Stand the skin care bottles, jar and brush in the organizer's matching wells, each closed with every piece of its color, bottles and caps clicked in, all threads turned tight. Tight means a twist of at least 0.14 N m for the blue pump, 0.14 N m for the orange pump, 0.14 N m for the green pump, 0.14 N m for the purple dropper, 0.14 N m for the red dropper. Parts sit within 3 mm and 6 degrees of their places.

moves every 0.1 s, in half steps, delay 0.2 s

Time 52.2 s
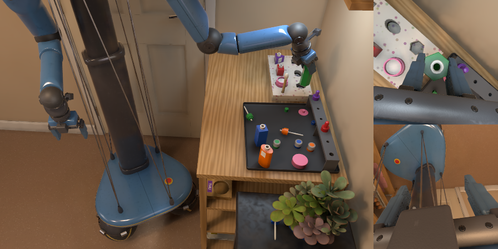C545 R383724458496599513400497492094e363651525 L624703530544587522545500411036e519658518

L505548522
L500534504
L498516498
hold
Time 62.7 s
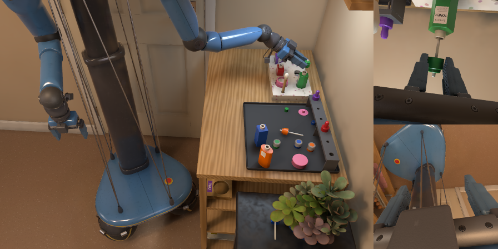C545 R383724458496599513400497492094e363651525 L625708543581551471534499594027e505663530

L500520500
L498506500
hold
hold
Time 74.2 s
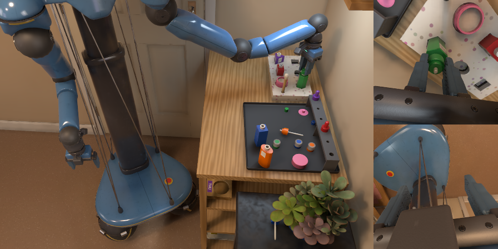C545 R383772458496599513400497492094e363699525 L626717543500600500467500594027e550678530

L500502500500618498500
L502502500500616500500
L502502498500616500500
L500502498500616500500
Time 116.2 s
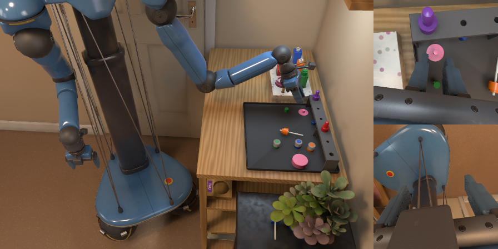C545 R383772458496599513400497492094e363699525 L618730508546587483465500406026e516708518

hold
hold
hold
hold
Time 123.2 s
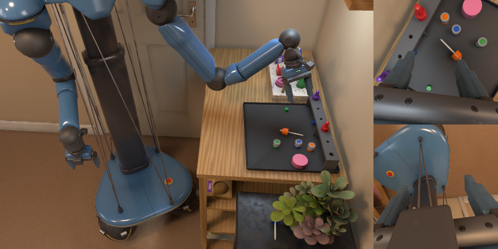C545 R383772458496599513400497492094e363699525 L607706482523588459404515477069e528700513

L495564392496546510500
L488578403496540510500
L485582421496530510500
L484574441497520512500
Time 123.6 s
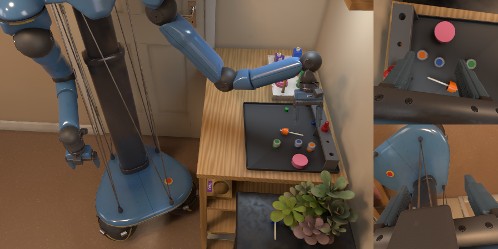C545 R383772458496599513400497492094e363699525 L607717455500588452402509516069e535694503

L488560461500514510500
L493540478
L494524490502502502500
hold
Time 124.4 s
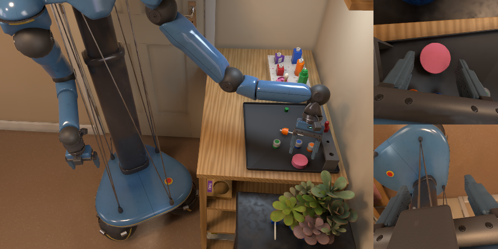C545 R383772458496599513400497492094e363699525 L603736440482587454406500535069e539688495

L497526488
L495528486
L495522486500500498478
L496514492
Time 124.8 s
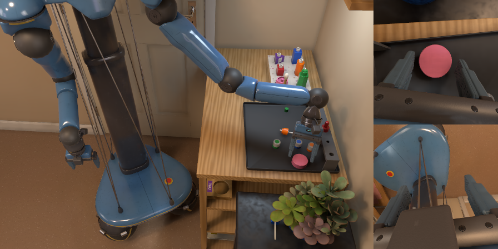C545 R383772458496599513400497492094e363699525 L602740438482586453406500535069e538688495

L498504498500500500500
L500498500
hold
hold
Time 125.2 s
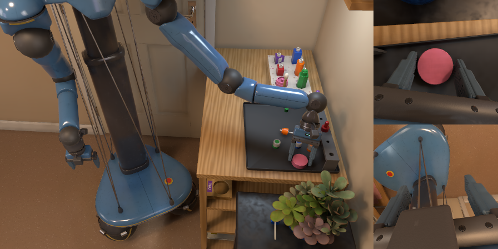C545 R383772458496599513400497492094e363699525 L602742436483586453406500535056e537689494

L500498500
L500486500
L500468500
L502446500496496496500
L502428500494490492500
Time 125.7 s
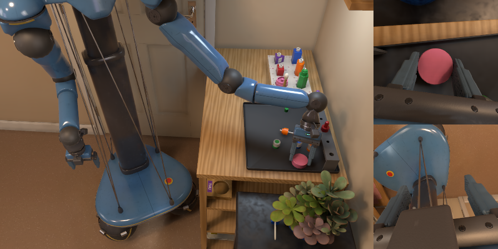C545 R383772458496599513400497492094e363699525 L602740436483586453406500535055e538688494

L502404504492484490500
L504386508492480490500
L505378516492474492500
L505380526490470494500
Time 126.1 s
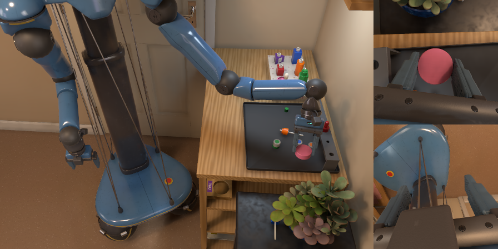C545 R383772458496599513400497492094e363699525 L602725437492585448404507527055e535692496

L504398540492470494500
L506422556494472496500
L505454576494470498500
L504482594494468498500
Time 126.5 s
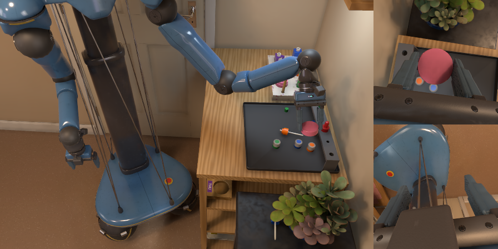C545 R383772458496599513400497492094e363699525 L603699443509582443401514505055e534693498

L505496612496464498500
L505498626496458498500
L503500630496456498500
L503500630496456500500
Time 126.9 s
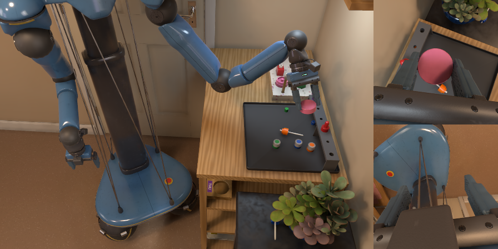C545 R383772458496599513400497492094e363699525 L605693467527579445404516476055e528700511

L505500630498456502500
L504502632498456504500
L502502632498456506500
L500502632498456506500
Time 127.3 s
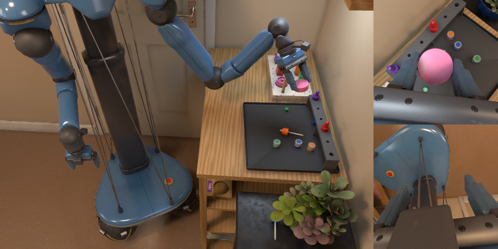C545 R383772458496599513400497492094e363699525 L606693493543577453416515448055e524703519

L501500630500460506500
L501504628500462508500
L499522610500468510500
L498544590498472510500
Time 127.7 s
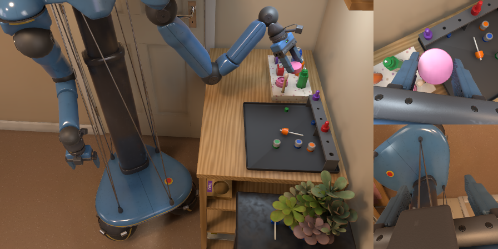C545 R383772458496599513400497492094e363699525 L606693526553579470440510421055e521704531

L499578566498474510500
L498602546498476510500
L497604526497480512500
L497592512497484512500
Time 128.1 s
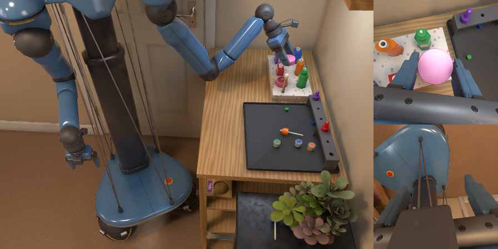C545 R383772458496599513400497492094e363699525 L606706544552583479457504410055e515707533

L500568502500492508500
L500542500500496504500
L498520500
hold
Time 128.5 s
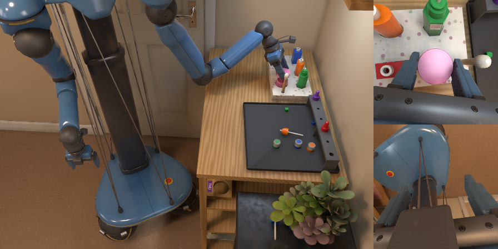C545 R383772458496599513400497492094e363699525 L606724547548586483466500406055e511709531

hold
hold
L502506498498502500500
L504514496
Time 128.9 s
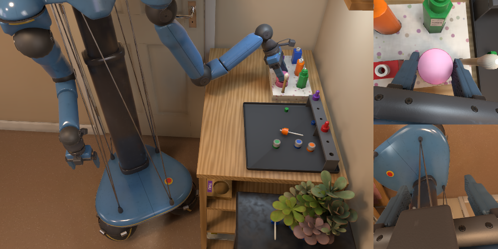C545 R383772458496599513400497492094e363699525 L606726547548586483467500406055e510709531

L504518498
L500518500
L498522500
L498530500498500504500
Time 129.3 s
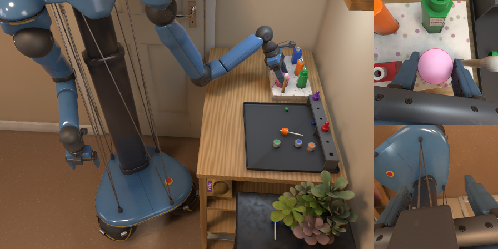C545 R383772458496599513400497492094e363699525 L606728546548586482466499406055e510710531

L502528500500500506500
L498532500
L500532500
L500532500500500508500
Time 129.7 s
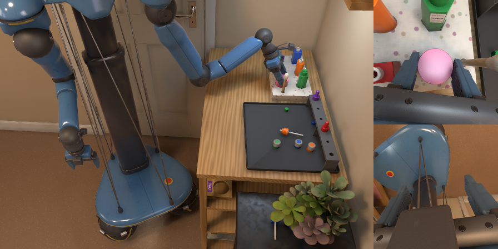C545 R383772458496599513400497492094e363699525 L606731546547586481466499406055e509710531

hold
hold
L502522500500500506500
L502516498500500504500
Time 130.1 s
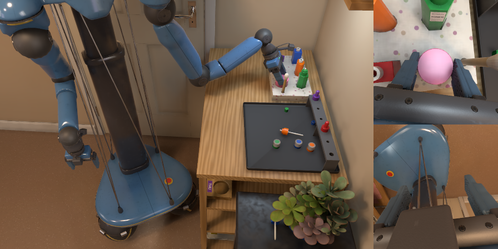C545 R383773458496599514400497492094e363699525 L606731546547586482466499406055e509710531

L502510498500500502490
L502506500500500502510
L502506500498500502509
hold
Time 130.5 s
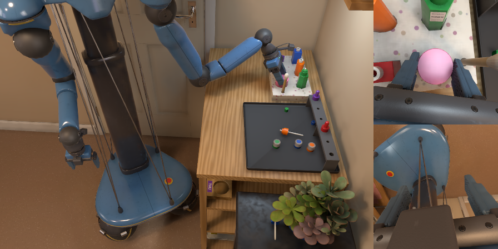C545 R383772458496599513400497492094e363699525 L606731546547586482466499406055e509710531

hold
hold
hold
L498494500
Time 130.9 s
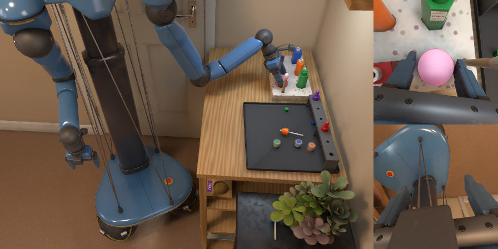C545 R383772458496599513400497492094e363699525 L606732546547586481466498406064e509710531

L492482502
L486472501
L476464489
L467462471500500500494
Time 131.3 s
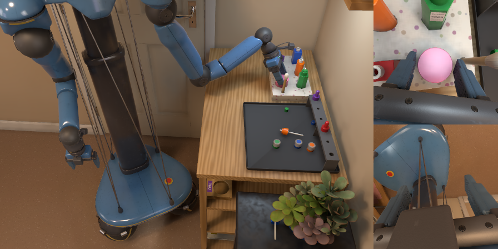C545 R383772458496599513400497492094e363699525 L605729546547586481466498406064e509710531

L459468434
L454478404502500500485
L456488396502502500500
L464494400504510498480
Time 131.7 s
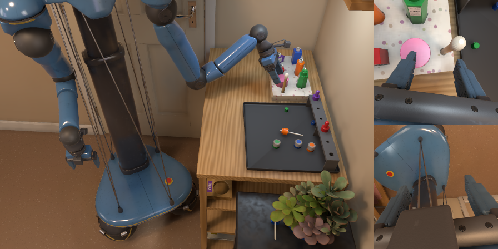C545 R383772458496599513400497492094e363699525 L596722533547586482466499406064e502713526

L472498415520538489500
L477498431537568480497
L480500443545584478500
L484500449547588476500
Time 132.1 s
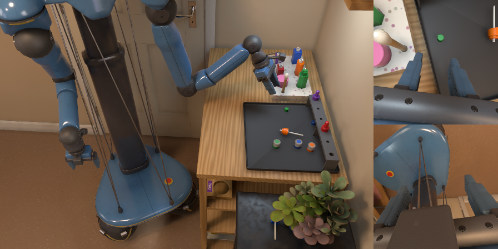C545 R383772458496599513400497492094e363699525 L589721516549585482448512415041e495715521

L488500453549586474500
L490502456553586474500
L490502458553586474500
L492502460553586472500
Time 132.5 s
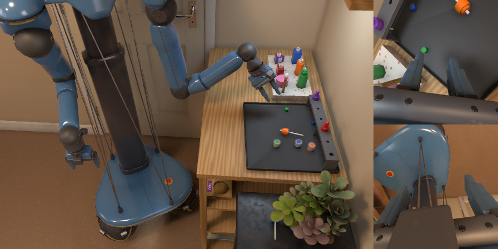C545 R383772458496599513400497492094e363699525 L586721504553583480416548475041e489716518

L492504460555584472500
L492504460557582472500
L494506458559582472500
L496508456559582472500
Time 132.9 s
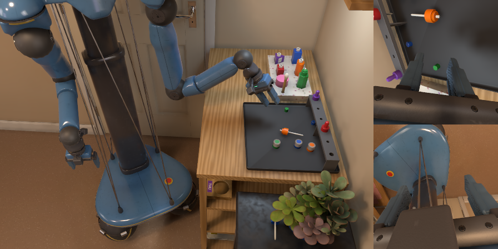C545 R383772458496599513400497492094e363699525 L583722494557579479443557558041e482717518

L500512454559582470500
L502518454559580470500
L512526456557572474500
L522532461549560478500
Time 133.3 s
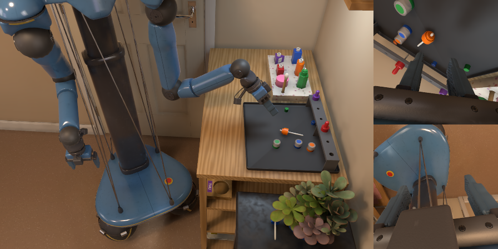C545 R383772458496599513400497492094e363699525 L583724485561576477496531595041e479717518

L523532473529536485500
L521526487510514494500
L512514497
hold
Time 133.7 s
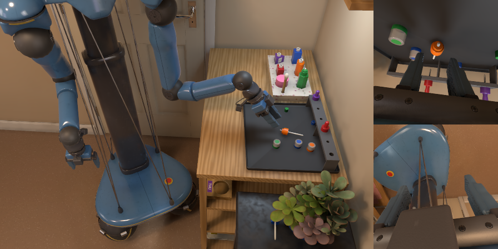C545 R383772458496599513400497492094e363699525 L587731478563574477534501594041e480717517

L500500500500500500500
hold
hold
L506508498500498498500
L514518499498498496500
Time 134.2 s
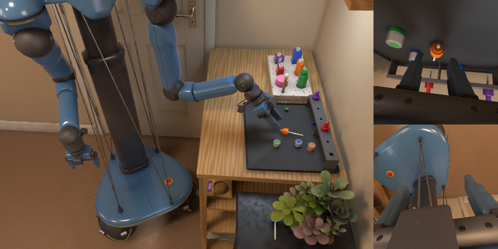C545 R383772458496599513400497492094e363699525 L588732478563574477535500594041e481717517

L520524497498498494500
L522526495
L522524493498500498500
L520520493498500498500
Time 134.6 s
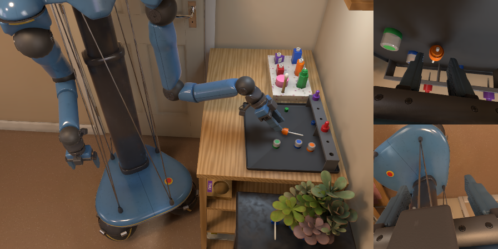C545 R383772458496599513400497492094e363699525 L592736477566572477533500594041e481717517

L518518495
L514514497500500500480
L506508498
hold
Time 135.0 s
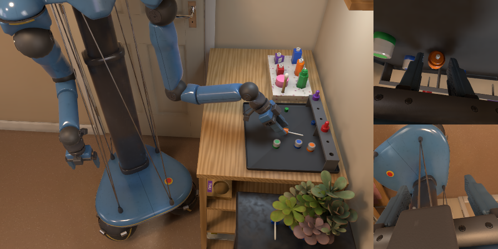C545 R383772458496599513400497492094e363699525 L596741475566571476533500594041e484716516

hold
hold
hold
L500496500
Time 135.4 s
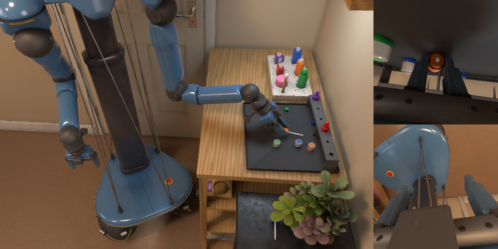C545 R383772458496599513400497492094e363699525 L596742475566571476533500594027e484716516

L500484500500500500493
L502464500498498500504
L502436502490490504500
L502414504480480507500
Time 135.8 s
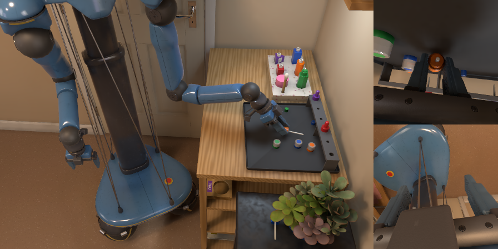C545 R383772458496599513400497492094e363699525 L596739475566571476533500594027e484716516

L504392510467468513500
L507378520457458518500
L513378535447450520500
L516386547443446522500
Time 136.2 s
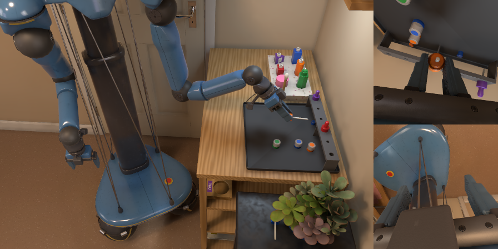C545 R383772458496599513400497492094e363699525 L597718477566571475514521597027e490716514

L521404563441444526500
L527422577441442528500
L532446591439440527500
L536466602437436529500
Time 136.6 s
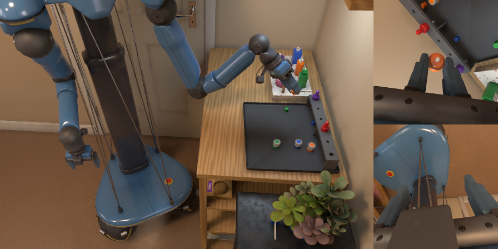C545 R383772458496599513400497492094e363699525 L601695489564572471469558575027e507711513

L538482608435434531500
L537492614435432533500
L539498620435432533500
L541500622436432535500
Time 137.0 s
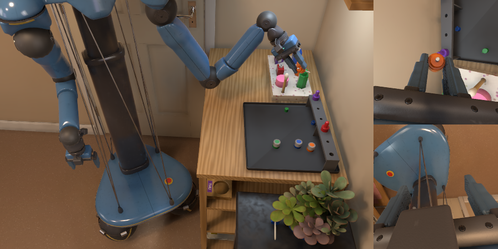C545 R383772458496599513400497492094e363699525 L611688515561572466426566506027e521705526

L541500624438434535500
L541502624443438534500
L541506622451446530500
L537512616459454526500
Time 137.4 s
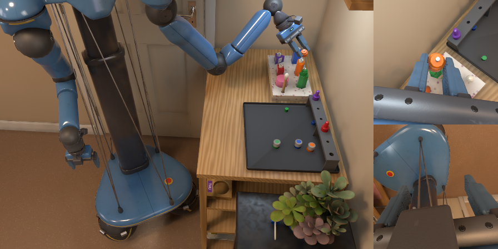C545 R383772458496599513400497492094e363699525 L620688542559571462424532443027e528697541

L530522595469466519500
L525530573479476513500
L516532541490486508500
L505532512496494502500
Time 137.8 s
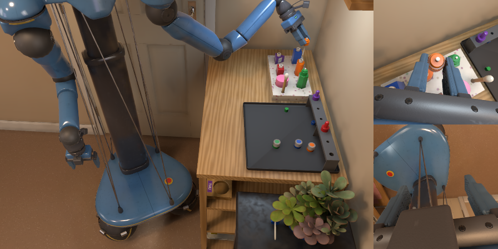C545 R383772458496599513400497492094e363699525 L627692563558571459439504421027e532690550

L502520500
L500506498
hold
hold
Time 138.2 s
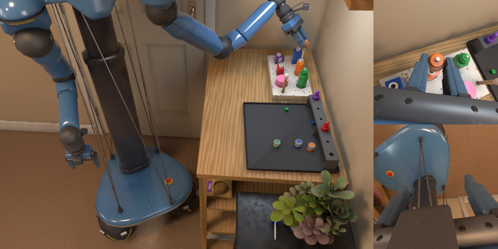C545 R383772458496599513400497492094e363699525 L628697566558570460443500418027e532689552

L498512500
L498522500
L498530500
L500536500
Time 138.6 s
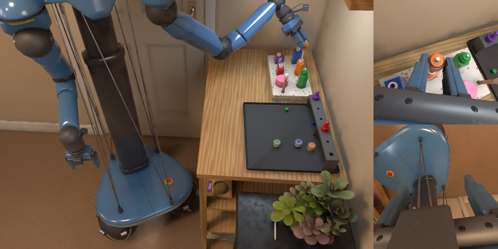C545 R383772458496599513400497492094e363699525 L628700566558571460443500418027e531690552

L500546500
L498552500
L500546500
L500538500
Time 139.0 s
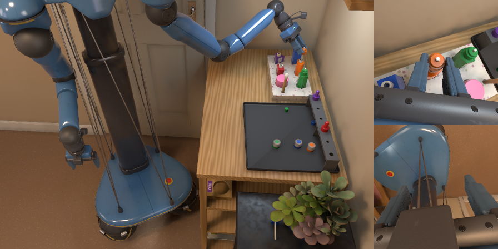C545 R383772458496599513400497492094e363699525 L628708566558571460443500418027e529692551

L498522500
hold
L500498500
hold
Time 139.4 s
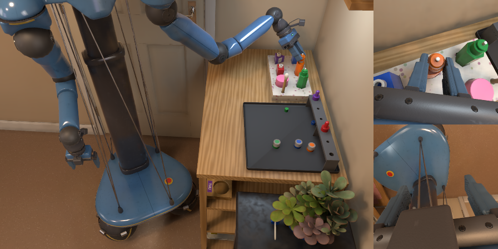C545 R383772458496599513400497492094e363699525 L628715566558571460443500418027e528694550

L500498500498500500500
L502500500
L502500500496500500500
L500502500
L500506500
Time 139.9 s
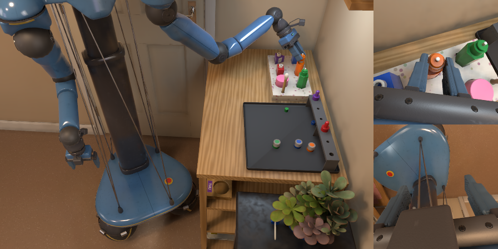C545 R383772458496599513400497492094e363699525 L628715566558570458443499418027e528694550

hold
hold
hold
L500500500500500498517
hold
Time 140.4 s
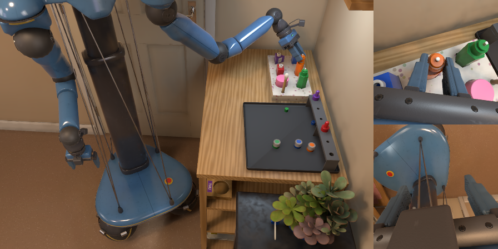C545 R383772458496599513400497492094e363699525 L628716566558570458443498418027e528694550

hold
hold
hold
hold
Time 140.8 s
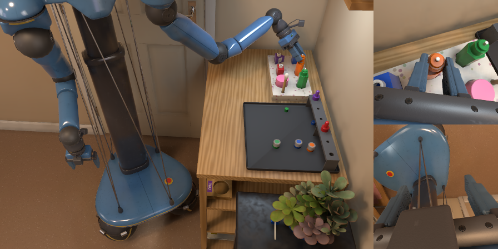C545 R383772458496599513400497492094e363699525 L628716566559569458443499418039e527694550

L500498500504494506500
L500498500509486514500
L500500500515476527500
L500502500518464539500
